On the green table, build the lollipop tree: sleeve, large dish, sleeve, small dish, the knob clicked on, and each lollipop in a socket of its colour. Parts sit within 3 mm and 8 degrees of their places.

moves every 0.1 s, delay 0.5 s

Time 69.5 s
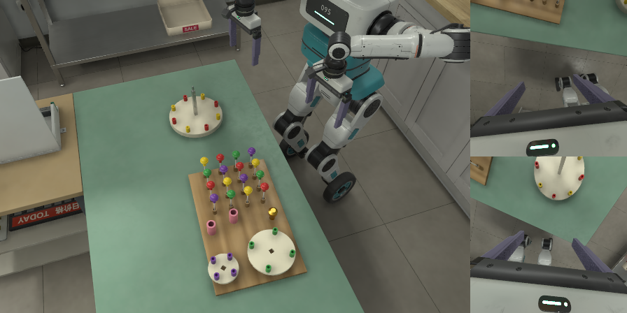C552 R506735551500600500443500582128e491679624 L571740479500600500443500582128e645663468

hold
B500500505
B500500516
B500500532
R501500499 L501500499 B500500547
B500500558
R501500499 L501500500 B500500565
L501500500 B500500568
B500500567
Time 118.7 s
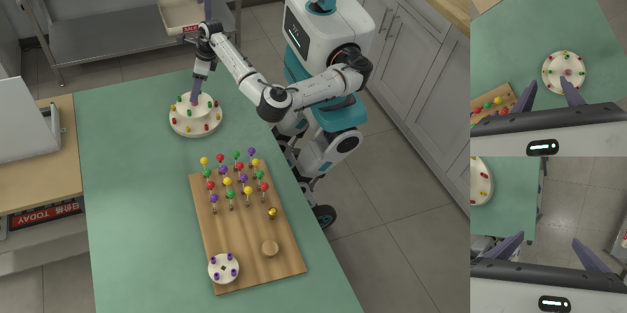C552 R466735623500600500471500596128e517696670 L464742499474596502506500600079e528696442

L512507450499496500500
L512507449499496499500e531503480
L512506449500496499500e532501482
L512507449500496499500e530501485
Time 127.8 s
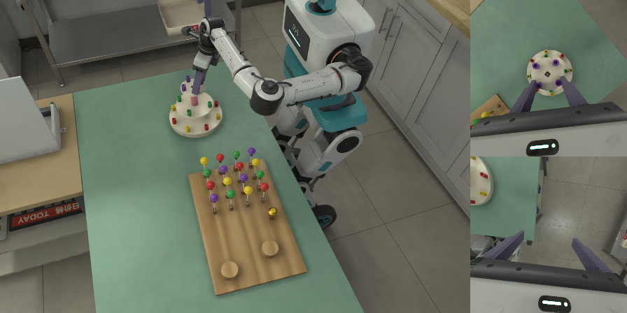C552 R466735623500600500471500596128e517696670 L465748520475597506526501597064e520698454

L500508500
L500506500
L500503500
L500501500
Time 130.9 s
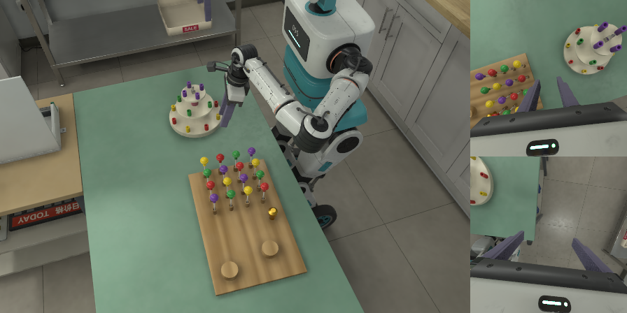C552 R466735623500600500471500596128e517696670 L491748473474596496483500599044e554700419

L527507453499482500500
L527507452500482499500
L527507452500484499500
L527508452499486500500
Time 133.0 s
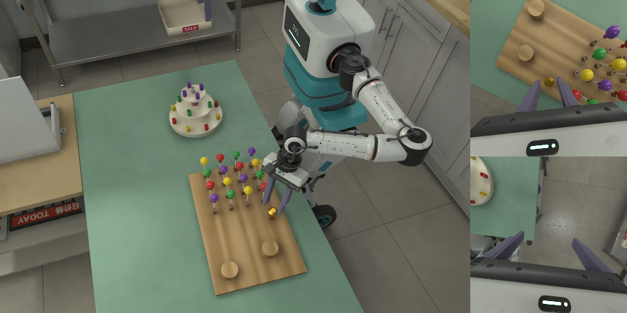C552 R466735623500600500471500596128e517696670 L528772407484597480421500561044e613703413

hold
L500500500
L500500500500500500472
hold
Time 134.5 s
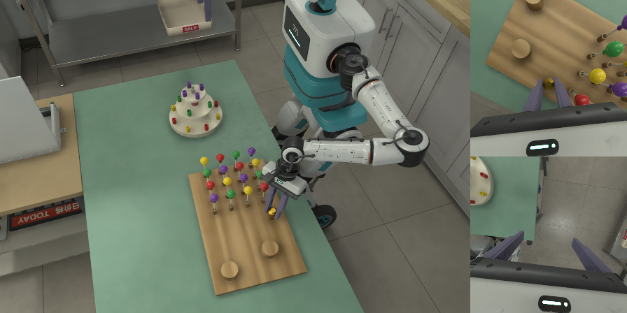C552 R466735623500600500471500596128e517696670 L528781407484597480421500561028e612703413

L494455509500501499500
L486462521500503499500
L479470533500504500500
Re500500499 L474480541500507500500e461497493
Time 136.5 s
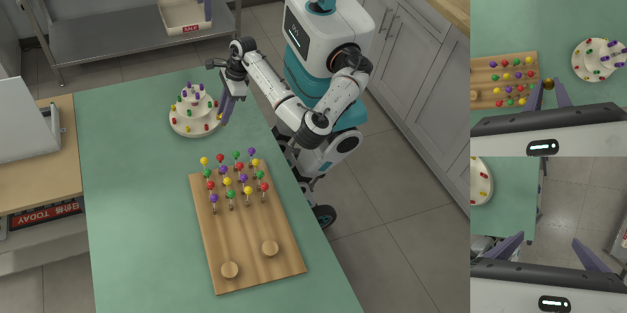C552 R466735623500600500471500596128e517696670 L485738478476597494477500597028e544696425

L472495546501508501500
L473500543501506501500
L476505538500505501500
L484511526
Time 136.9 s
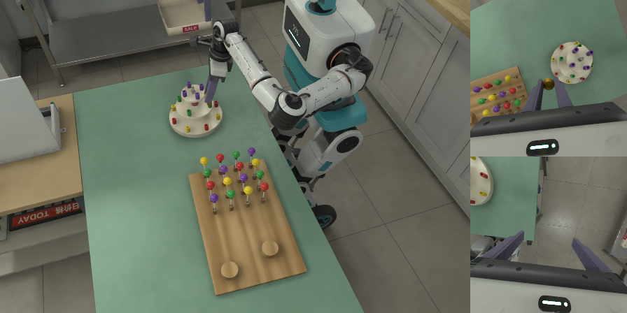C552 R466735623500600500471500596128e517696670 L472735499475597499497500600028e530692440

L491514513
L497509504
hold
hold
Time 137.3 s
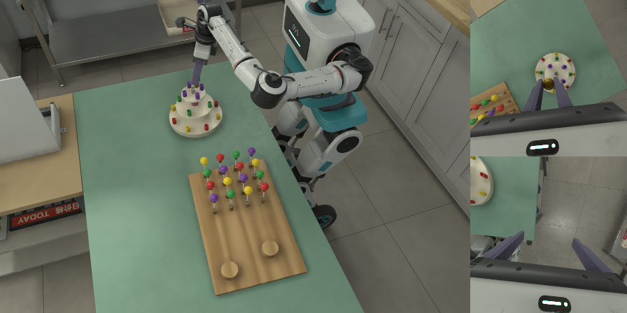C552 R466735623500600500471500596128e517696670 L460735520475597502508500600028e519691458

hold
L500504500
L500508500
L500509500
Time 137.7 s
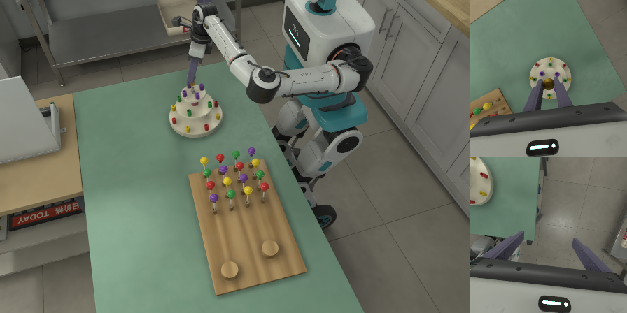C552 R466735623500600500471500596128e517696670 L458739522474597502508500600028e518692461

L500508500
L500507500
L500507500e502501496
L500507500
L500507500
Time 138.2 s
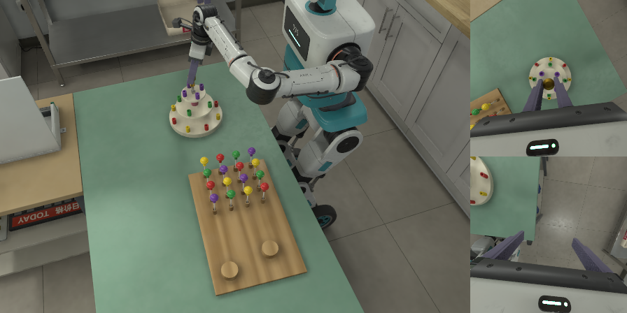C552 R466735623500600500471500596128e517696670 L458741522474597502508500600028e518694461

L500508500
L500508500
L500511500
L500514500
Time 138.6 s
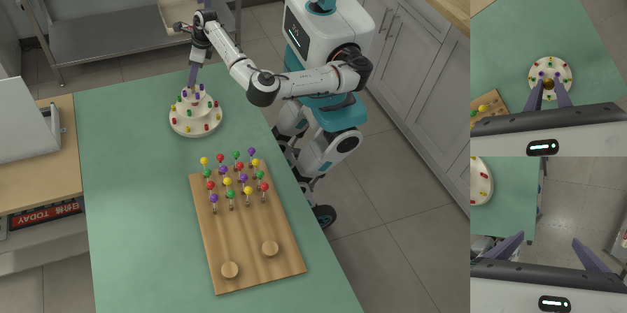C552 R466735623500600500471500596128e517696670 L458744522474597502508500600028e518695460

L499517500
L499518500
L499518500
L500518500
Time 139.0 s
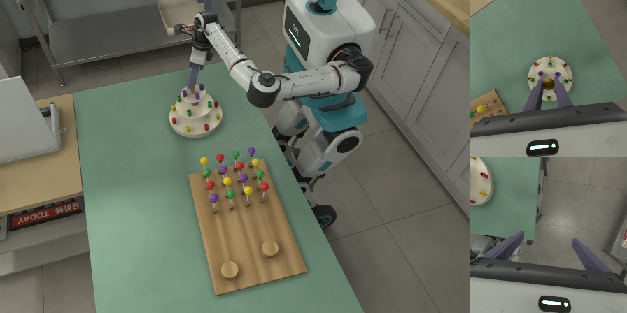C552 R466735623500600500471500596128e517696670 L459745522473596502508500600028e518696460

hold
hold
L500514500
L500511500
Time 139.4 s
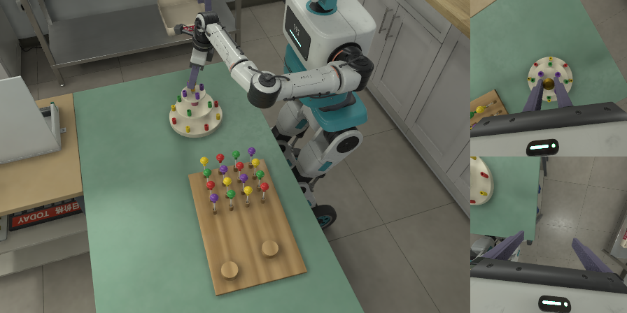C552 R466735623500600500471500596128e517696670 L458746522472596502508500600028e518696460

L500507500
L500503500
L500501500
L500499500
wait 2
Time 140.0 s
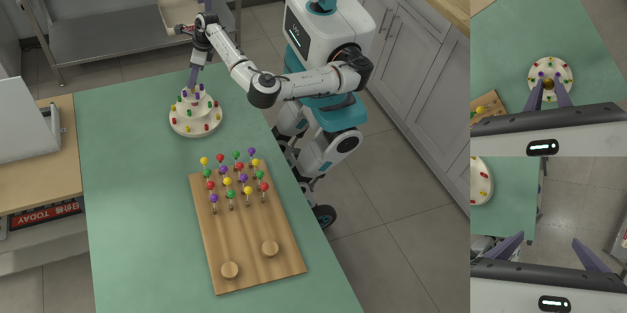C552 R466735623500600500471500596128e517696670 L458746522473596502508500600028e518696460

L500498500
L500497500
hold
hold
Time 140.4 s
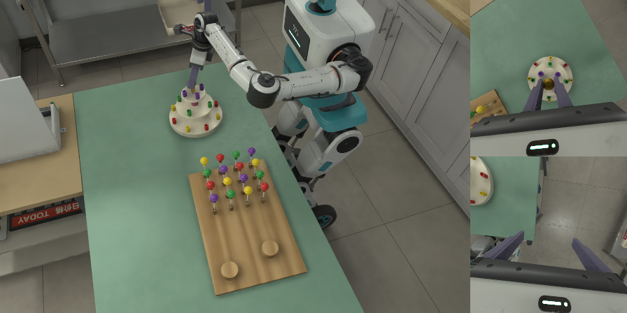C552 R466735623500600500471500596128e517696670 L458746522474596502508500600028e518696460

L500500500
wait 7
L500500500500500500516
hold
hold
hold
hold
hold
L500498500
L500491500
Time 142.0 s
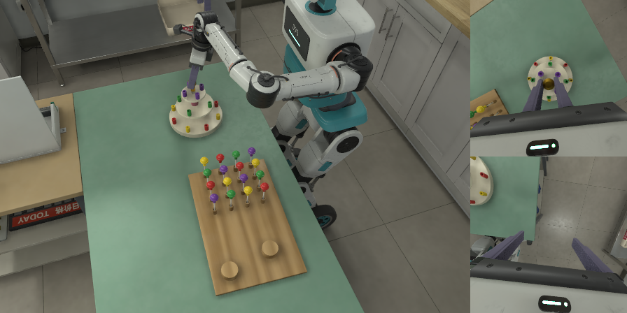C552 R466735623500600500471500596128e517696670 L458746522474597502508500600032e518696460

L501484500
L502479498
L503478493
L507484480500499500500
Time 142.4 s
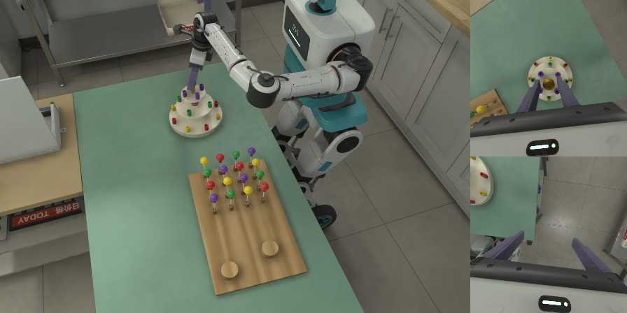C552 R466735623500600500471500596128e517696670 L458745522474597502508500600044e518696460

L512492468500497500500
L516501458500495501500
L518508455500493501500e523507459
L518512454500492501500e526508460
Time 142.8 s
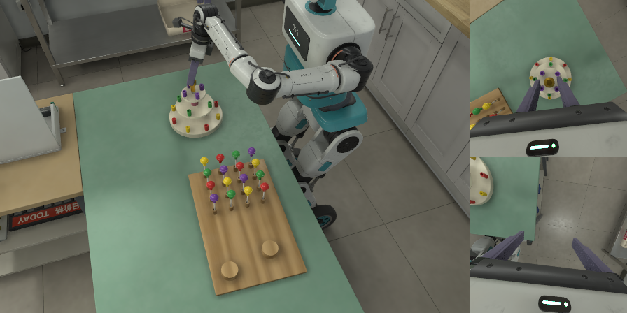C552 R466735623500600500471500596128e517696670 L460736519474596502508500600044e519692460

L517513454500491502492e528509463
L517513454500490502500
L518513454499489501500
L518512454499490501500
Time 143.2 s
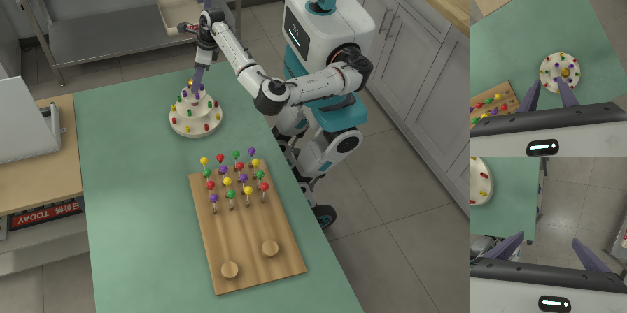C552 R466735623500600500471500596128e517696670 L466737501472596500499500600044e526693445

L517513454499490502500
L517515454499491501500
L517517456499493501500
L516520461500495501500e536508482
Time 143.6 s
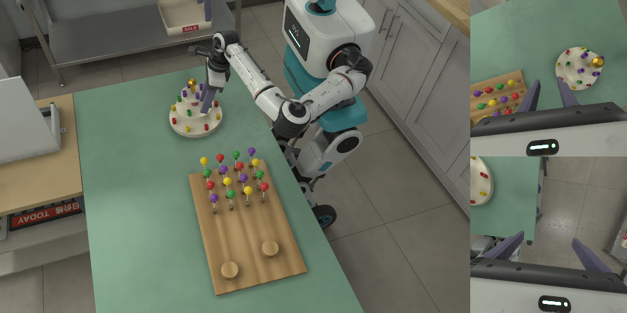C552 R466735623500600500471500596128e517696670 L474743480469595495484500599036e539698429

L513522468500496500500e532506486
L508520480
L503516491499499500500
L501508497
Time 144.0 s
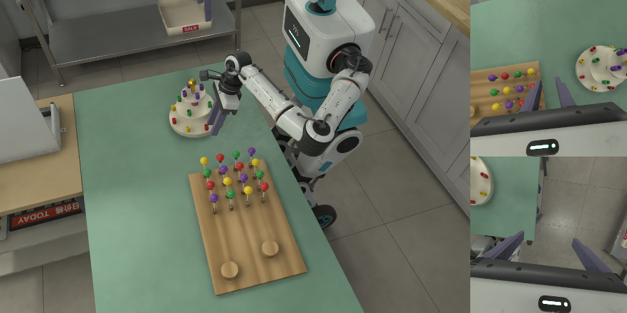C552 R466735623500600500471500596128e517696670 L481748463467594491473500596036e555703418

hold
hold
L499507500
L499514500
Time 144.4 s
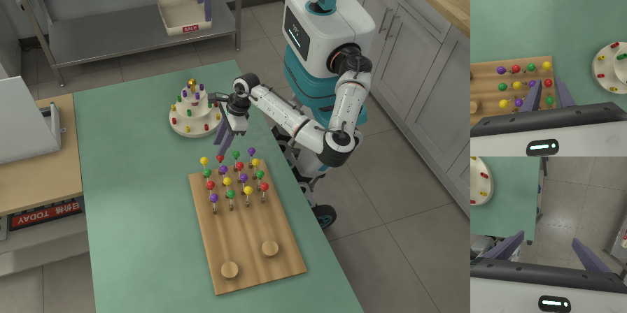C552 R466735623500600500471500596128e517696670 L485758453467594489469500595036e565705414

L500518500
L501519500
L500518500
L500515500
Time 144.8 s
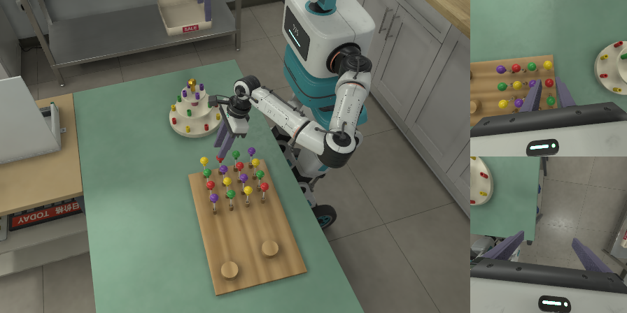C552 R466735623500600500471500596128e517696670 L485759453467594489469500595036e565706414

L500508500
hold
L500500500
L500500500500500500483
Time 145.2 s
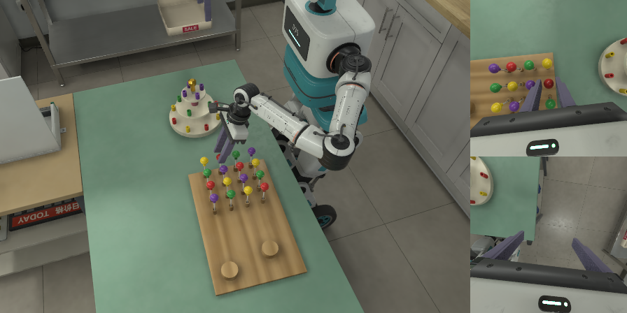C552 R466735623500600500471500596128e517696670 L485767453468594489469500595036e566709414

hold
hold
hold
hold
hold
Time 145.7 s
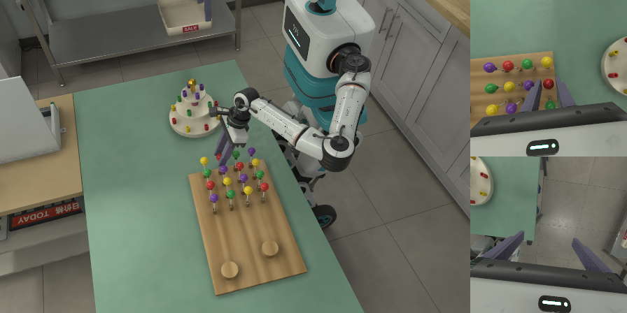C552 R466735623500600500471500596128e517696670 L485769453467594489469500595036e566710414

L500492500
L500484500
L500478500
L499474502
L496466508
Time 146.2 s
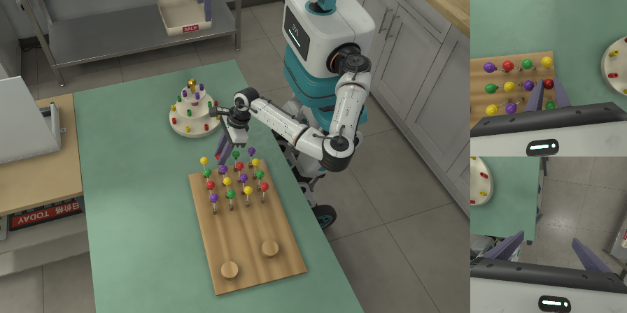C552 R466735623500600500471500596128e517696670 L485769453467594489469500595025e566710414

Re500500500 L492460516500502500500e481482507
L488461527500504499500
L484466537501506499500
L481472543501509500500
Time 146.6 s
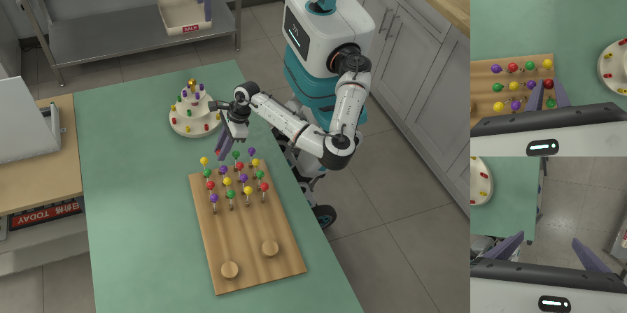C552 R466735623500600500471500596128e517696670 L484758453467594489469500595025e565707414

L480476546501511500500
L479477547501511500500
L479478548501512500500e468484529
L479478548501513500500
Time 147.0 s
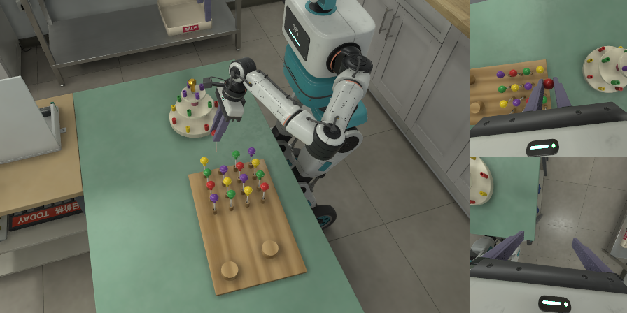C552 R466735623500600500471500596128e517696670 L478742467468594492476500597025e553700419

L480478547501514499500
L480478547501514499500
L480479547501514500500
L480478547501513500500
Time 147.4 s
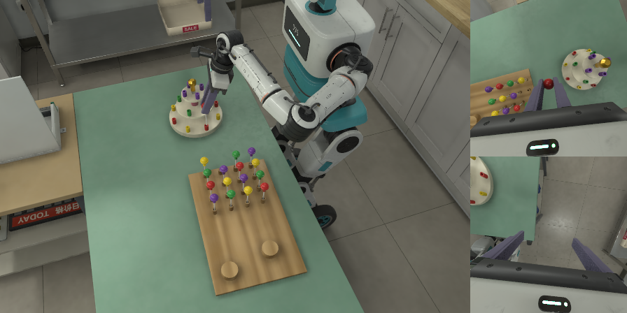C552 R466735623500600500471500596128e517696670 L469732488468595499494499600025e537693431

L480478547501512500500
L479479548501511501500e486482545
L479480547501509501500
L480486546500507500500
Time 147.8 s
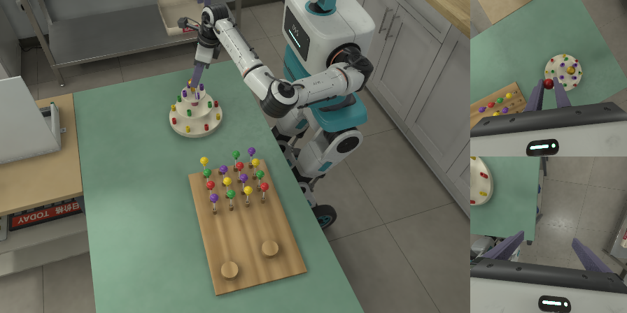C552 R466735623500600500471500596128e517697670 L462723506470595506513498599025e525687448

L481495543500506500500
L485511531
L491527518
L495542507501500501500
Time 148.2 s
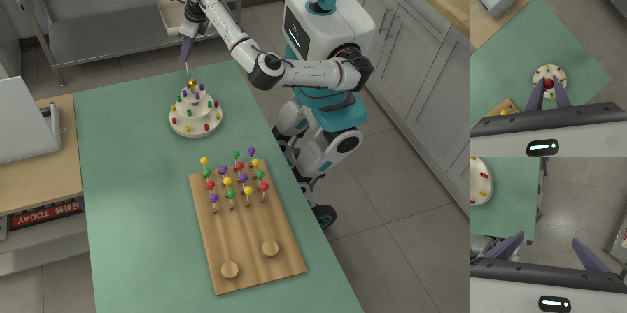C552 R466735623500600500471500596128e517696670 L452713530473596512531496595025e518680469

L498551502e494527483
L500555500e495528483
L501555500e496530487
L500552500e498528490
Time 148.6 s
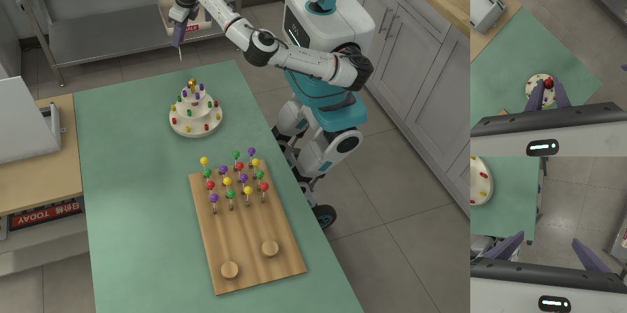C552 R466735623500600500471500596128e517696670 L447718542474596513535497594025e516681485

L500548500
L500536499
L500523500
L500511500
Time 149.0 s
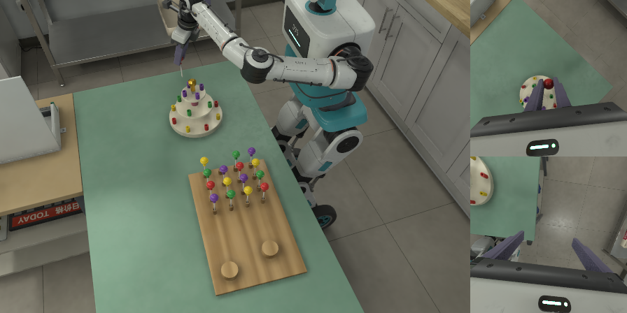C552 R466735623500600500471500596128e517696670 L447742542473595514535496594025e514694479

hold
hold
L500500500
hold
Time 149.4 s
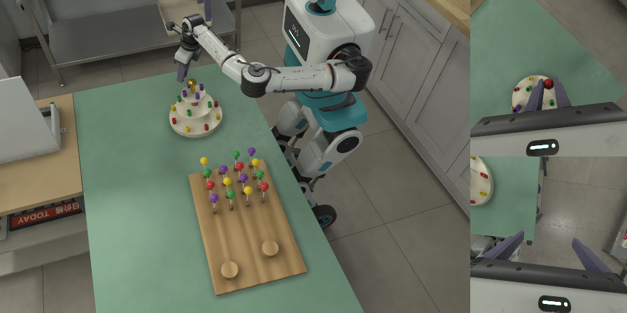C552 R466735623500600500471500596128e517697670 L447759542474595514535496594025e513702477

L501503500500501501500
L501506500
L500508499
L499509499
L499510500
L500510501
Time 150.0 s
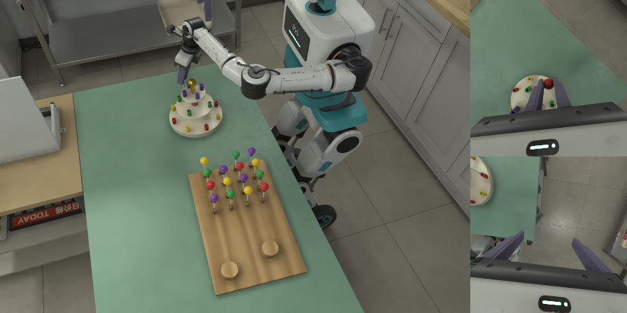C552 R466735623500600500471500596128e517697670 L447759542473595514535496594025e513703476

L500508501
L500506501
hold
hold
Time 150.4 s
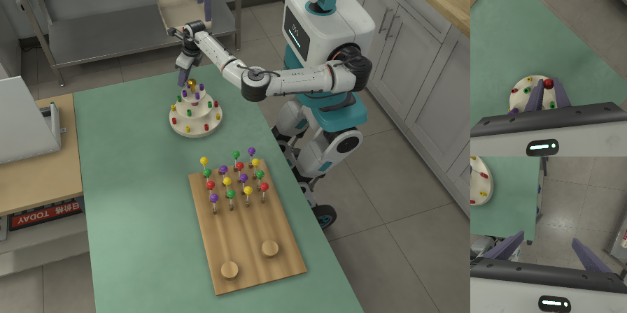C552 R466735623500600500471500596128e517697670 L447763542473595514536496593025e513706476

hold
L500501501500500500515
hold
hold
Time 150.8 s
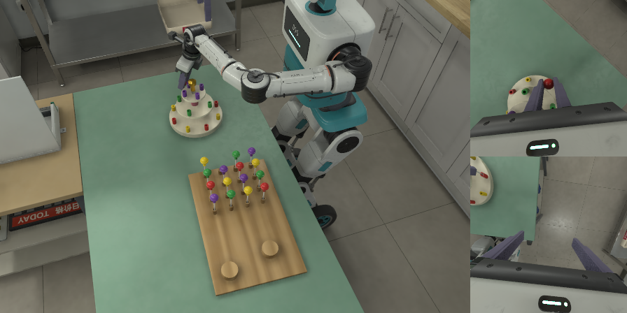C552 R466735623500600500471500596128e517696670 L447766542473595514536497593025e513707476

hold
L500500499
hold
L500496500
L500489500
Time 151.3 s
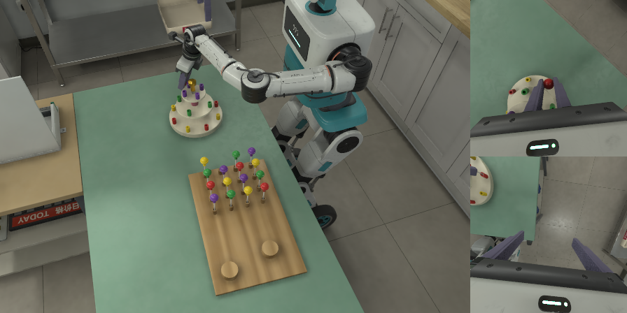C552 R466735623500600500471500596128e517697670 L447766543473595513536497593040e513707476

L500480500
L499474500
L500467500e501479501
L500456500
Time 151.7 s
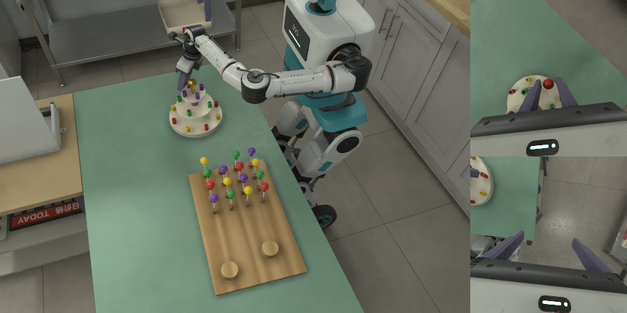C552 R466735623500600500471500596128e517697670 L447765543473595514536497593040e513707476

L501453496
L503457490500499500500
L506468477500498500500
L510481462500496500500
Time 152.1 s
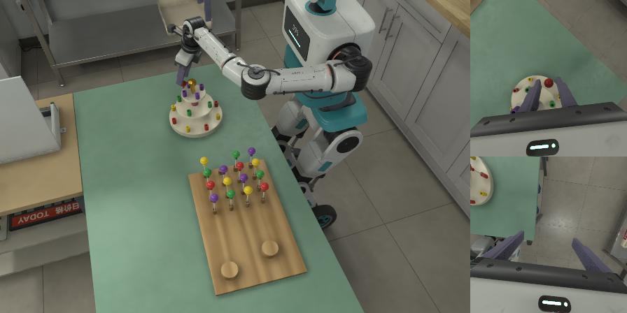C552 R466735623500600500471500596128e517696670 L447754543473595514536497593040e513701477

L512494451500493500500e511498457
L514502448500490501500e515502453
L515507447499489501500e517505456
L514509447499488500500e519506460
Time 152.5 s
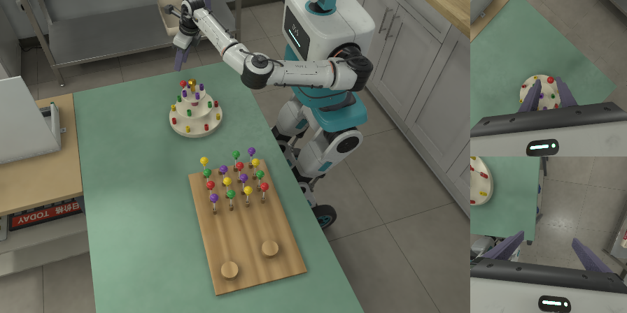C552 R466735623500600500471500596128e517696670 L448736538472595513534497594040e515692474

L514509446499486500496
L514509446499485500500
L514509446499485500500
L514509446499486500500
